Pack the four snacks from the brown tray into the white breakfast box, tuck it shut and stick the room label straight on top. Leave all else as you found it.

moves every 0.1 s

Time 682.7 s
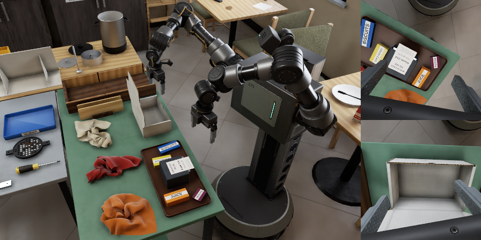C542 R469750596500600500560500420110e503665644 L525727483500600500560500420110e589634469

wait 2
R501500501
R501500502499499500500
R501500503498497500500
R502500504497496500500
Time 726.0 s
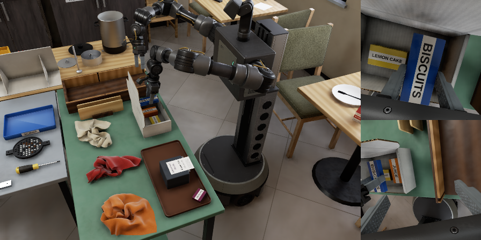C542 R441748645502590457459540582110e477683724 L457771597481598492463501593048e508683559

hold
hold
L500499499
hold
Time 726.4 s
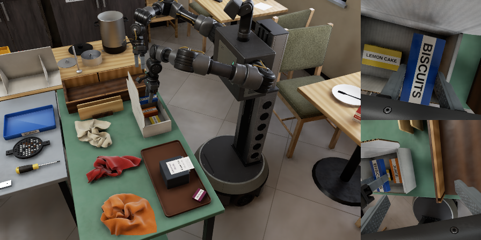C542 R441748645502590457459539582110e477683724 L456771598480598493463500593048e508684560

hold
L500510499
L500520499
L501533499e495519502
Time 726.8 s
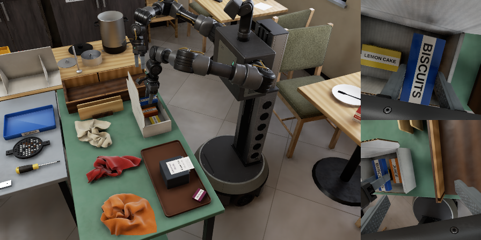C542 R441748645502590457459540582110e477683724 L456774598481598492463500593048e508686560

L500538500
L500534500
L500524500
L500514499
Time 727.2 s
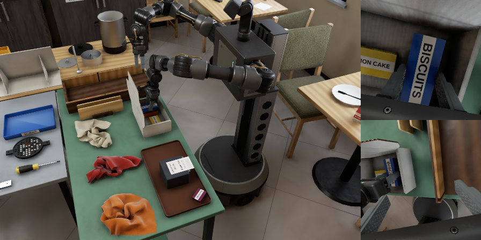C542 R441748645502590457459540582110e477683724 L455786598481598492463500593048e506694561

L501509500500500500516
hold
hold
L500500500
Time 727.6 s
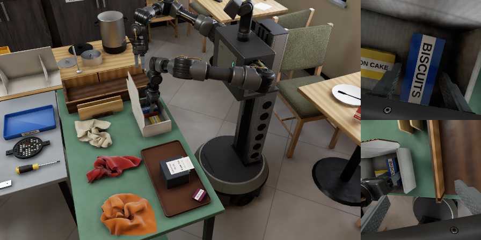C542 R441748645502590457459540582110e477683724 L456789598481598492463500593064e506696561

hold
hold
L500489500
L501476499
L504461492500498500500
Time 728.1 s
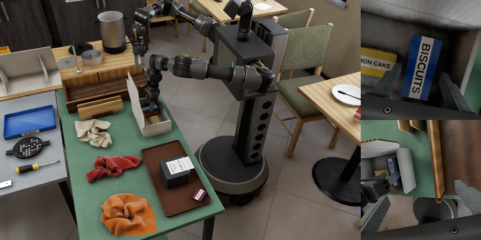C542 R441748645502590457459540582110e477683724 L456783598481598492463500593064e506693561

L509455483500495499500
L514463469501493499500
L520477458501492499500
L525491449501493499500e511486447
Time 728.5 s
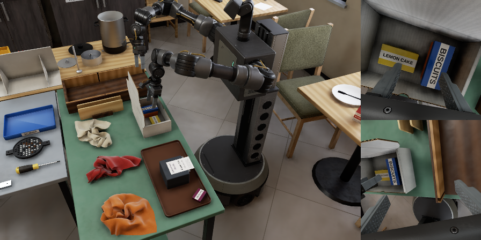C542 R441748645502590457459540582110e477683724 L461771586482598491455499589064e509683549

L526496445500493499500e514489446
L527499445500493499500e516492446
L527500445500493499500e519494446
L527501445501494499500
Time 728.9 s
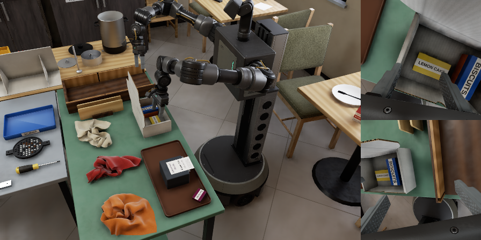C542 R441748645502590457459540582110e477683724 L471771565483598490447499585064e514679528

L527501444501494499500
L527500444500493499500
L528500444500493499500
L527500445500493499500
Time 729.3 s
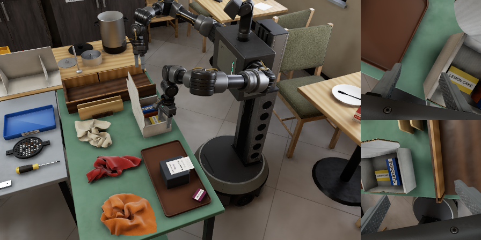C542 R441748645502590457459540582110e477683724 L481771544485598490440499580064e524679509

L527500444500494499500e535499456
L527500445500494499500e537499459
L527500445500494499503e539500461
L527500445501493499500e540503463
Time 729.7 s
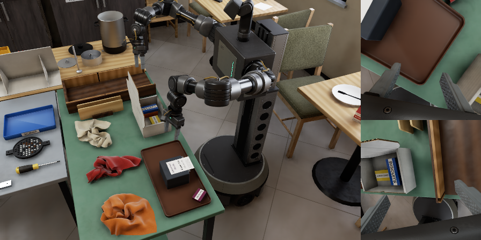C542 R441748645502590457459540582110e477683724 L491771523486598489434499575067e538679493

L527499445501493499500
L527500445500493499500
L527500445500494499500
L526500445500494499500
